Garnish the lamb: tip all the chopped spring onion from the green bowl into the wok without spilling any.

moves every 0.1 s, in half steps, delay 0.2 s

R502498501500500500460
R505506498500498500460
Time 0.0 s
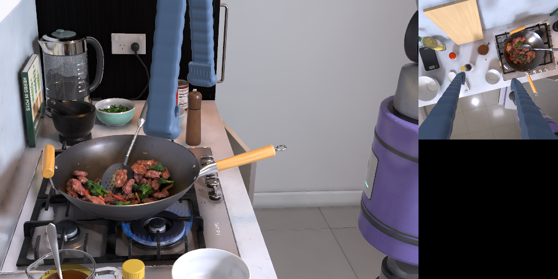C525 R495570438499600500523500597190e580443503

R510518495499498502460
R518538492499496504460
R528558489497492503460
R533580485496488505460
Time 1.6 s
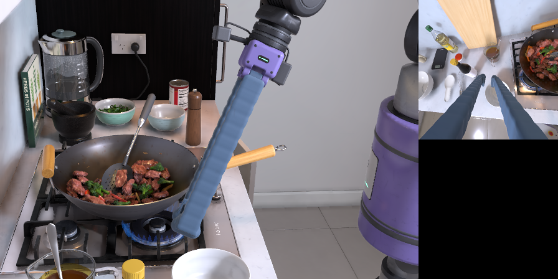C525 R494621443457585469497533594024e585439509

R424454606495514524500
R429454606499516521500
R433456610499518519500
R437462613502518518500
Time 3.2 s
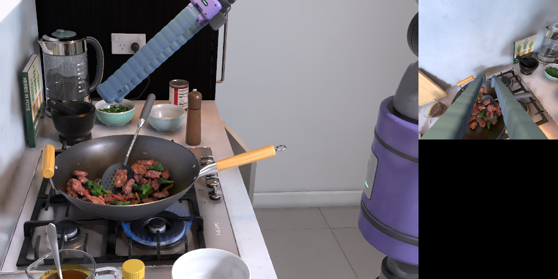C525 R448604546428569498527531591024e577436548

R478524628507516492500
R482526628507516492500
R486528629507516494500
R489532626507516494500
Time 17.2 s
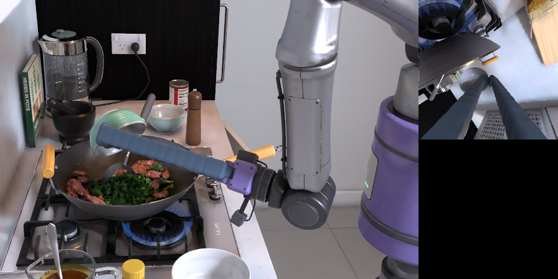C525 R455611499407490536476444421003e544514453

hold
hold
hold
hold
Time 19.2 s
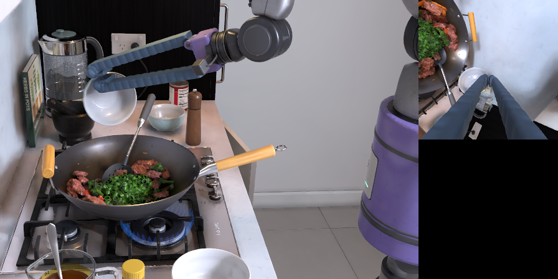C525 R441596551415538538464408512003e557451520

R480486589468510499500
R480486589468510499500
R479490590466512500500
R478494592464512499500
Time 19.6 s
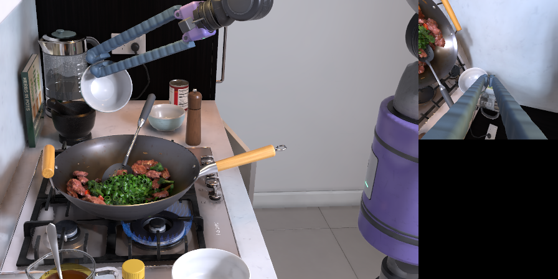C525 R436595572418548532464415538003e564444542

R481498596463516497500
R485502603458520497500
R489504603458526497500
R497510599460530498500
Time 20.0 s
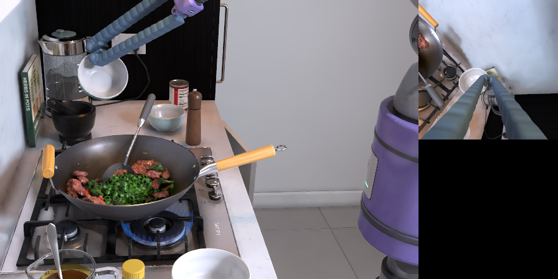C525 R431595593423559523468432566003e569441559

R506514588463534497500
R513516584467538498500
R517520579468542501500
R521522574468544501500
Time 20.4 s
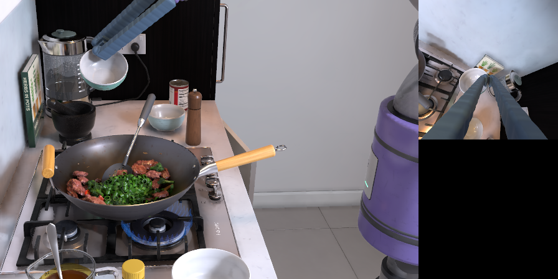C525 R432599614430568522486456589003e569442570

R524526573468544501500
R528528573470542501500
R528532573471542502500
R529538571471544502500
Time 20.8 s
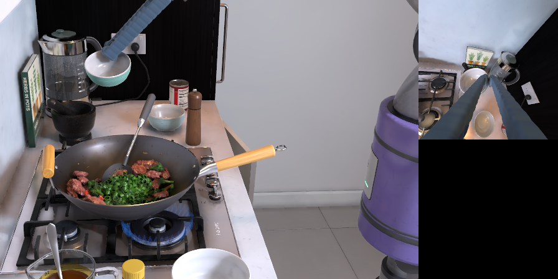C525 R437606630437573526516480597003e567445577

R525548576473542505500
R523564581476540506500
R511580579485530505500
R502592565493518502500
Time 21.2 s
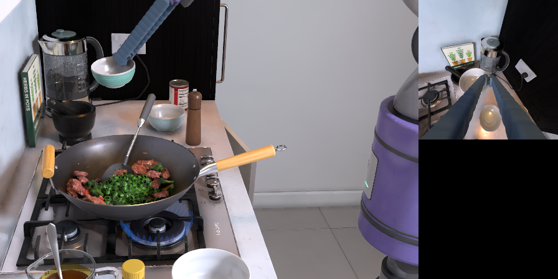C525 R442618647443577529546501589003e561452586

R499598549497510501500
R498600533499504502500
R500588517
R502570507
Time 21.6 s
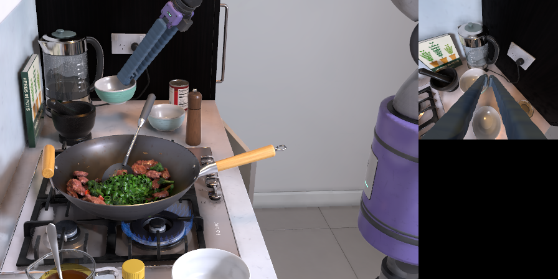C525 R442641659445577532554504584003e549466598

R503548499500500500500
R503532497
R503518497
R503508499
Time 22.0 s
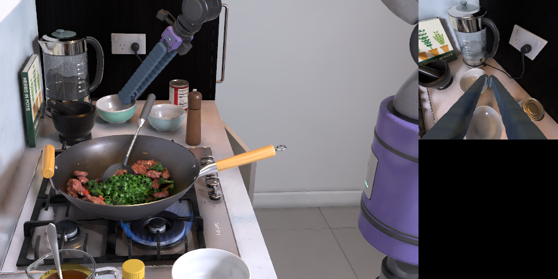C525 R442654660445577533555504584003e542476602

R503504499
hold
hold
hold
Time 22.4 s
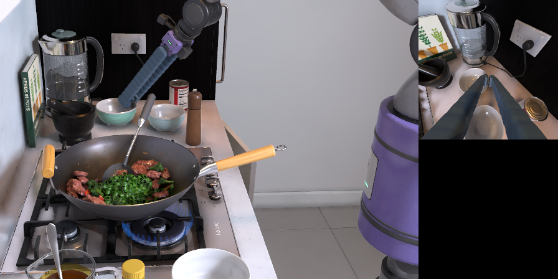C525 R442655660444577532555505584003e541477603

hold
R503494499500500500500
hold
hold
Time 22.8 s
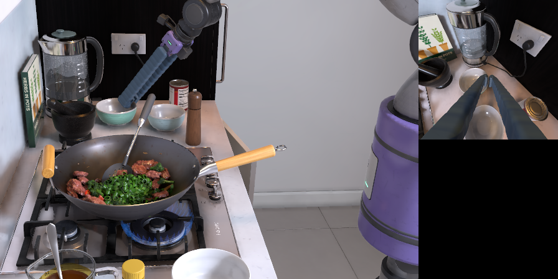C525 R442655660444577532555505584003e541477603

R500496500
hold
R502498501500500500534
hold
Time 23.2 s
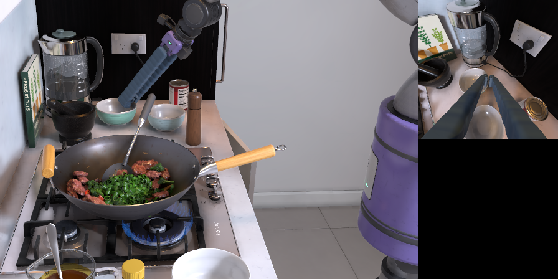C525 R442655660444577532555505584003e541477603

hold
hold
hold
hold
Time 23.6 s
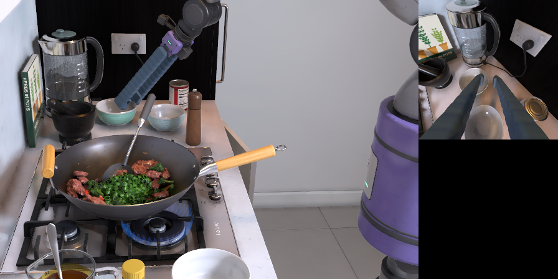C525 R442655660445577532555505584040e541477603

R503492499
R505482498
R508468495
R514448492501500498500
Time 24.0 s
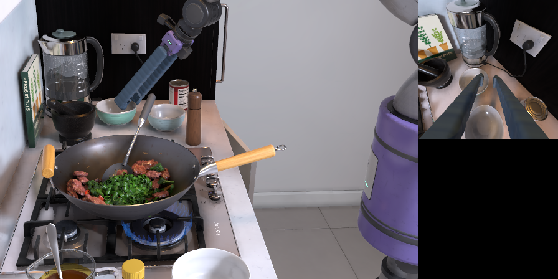C525 R442654660445577532555505584040e542476603

R521430489
R530414483
R534414483
R534424483
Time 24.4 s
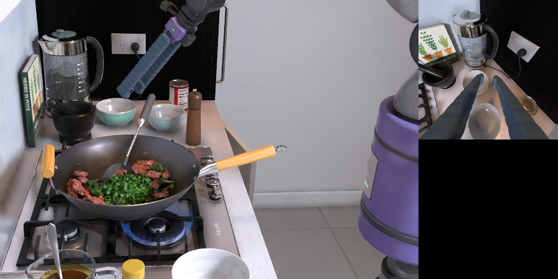C525 R446640657445577532555504584040e550465597

R527442485498500499500
R519460488
R513476494
hold
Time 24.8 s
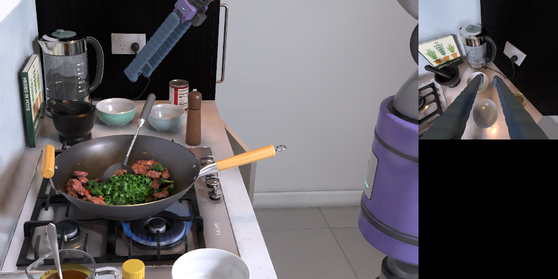C525 R452627654445577532555505584040e560455592

hold
hold
hold
hold
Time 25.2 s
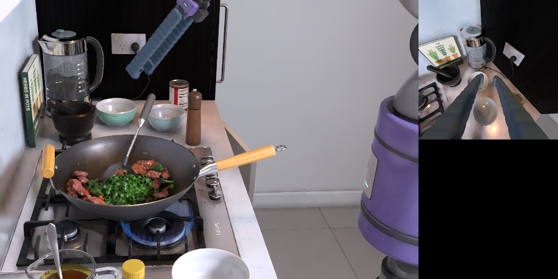C525 R453627654445577532555505584040e561454591

hold
hold
hold
hold
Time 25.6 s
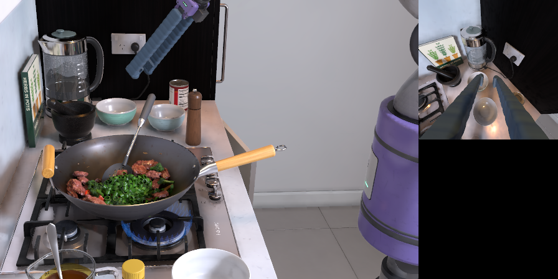C525 R453627654445577532555505584040e561454591

hold
hold
R503496499
hold
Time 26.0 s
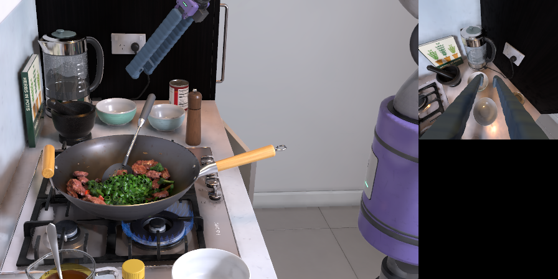C525 R453627654445577532555505584040e561454592

hold
hold
hold
hold
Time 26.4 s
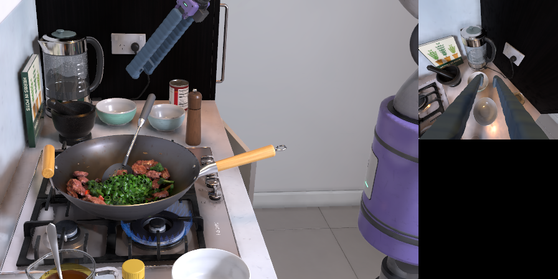C525 R453627654445577532555505584040e561454591

hold
hold
hold
hold
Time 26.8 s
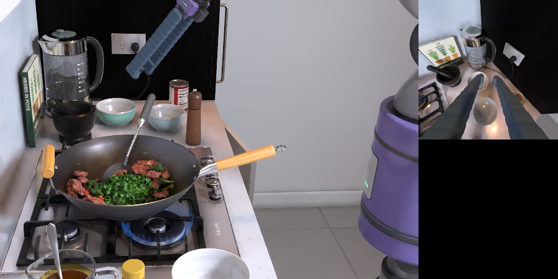C525 R453627654445577532555505584040e561454591

hold
hold
hold
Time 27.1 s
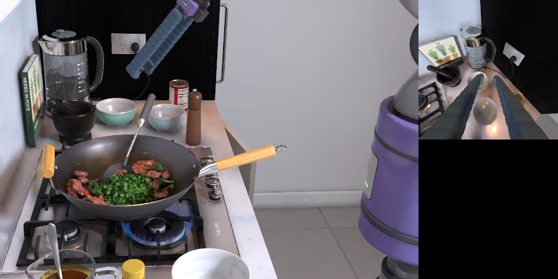C525 R453627654445577532555505584040e561454591

hold
hold
hold
hold
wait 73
done
